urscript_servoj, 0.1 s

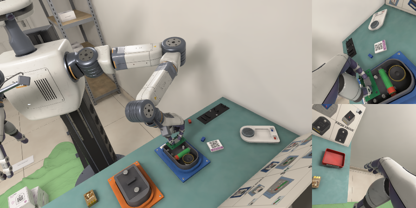R joints 111 16 -86 114 -104 96 -83, 450 36 267, 0 0 -100, 100 0 0, 96, tips 15 -12 123, 21 106 124, 4 106 125, -13 107 122, -28 104 102. L joints 59 85 -71 122 64 -115 149, 345 489 70, -2 0 -100, 42 -91 -1, 9, tips 15 -28 125, 16 -60 126, 6 -45 63, -10 -42 56, -22 -41 51. Torso joints 631. Base. Camera 864 425 631, -81 2 -59, 15 97 -17
servoj([1.9337, 0.2741, -1.4933, 1.9963, -1.8196, 1.6808, -1.4439]) # right
rq_move(0) # right
set_thumb([0.015, -0.012, 0.123]) # right
set_index([0.021, 0.106, 0.124]) # right
set_middle([0.004, 0.106, 0.125]) # right
set_ring([-0.013, 0.107, 0.122]) # right
set_little([-0.028, 0.104, 0.102]) # right
servoj([1.0350, 1.4860, -1.2313, 2.1279, 1.1232, -2.0101, 2.5962]) # left
rq_move(231) # left
set_thumb([0.015, -0.028, 0.125]) # left
set_index([0.016, -0.060, 0.126]) # left
set_middle([0.006, -0.045, 0.063]) # left
set_ring([-0.010, -0.042, 0.056]) # left
set_little([-0.022, -0.041, 0.051]) # left
set_torso([0.631])
set_base([0.000, 0.000, 0.0000])

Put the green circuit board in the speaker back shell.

servoj([1.1700, 1.4633, -1.4213, 2.1152, 1.1186, -1.9737, 2.6379]) # left
rq_move(255) # left
set_thumb([0.017, -0.044, 0.120]) # left
set_index([0.019, -0.045, 0.121]) # left
set_ring([-0.010, -0.041, 0.056]) # left
set_little([-0.021, -0.041, 0.051]) # left
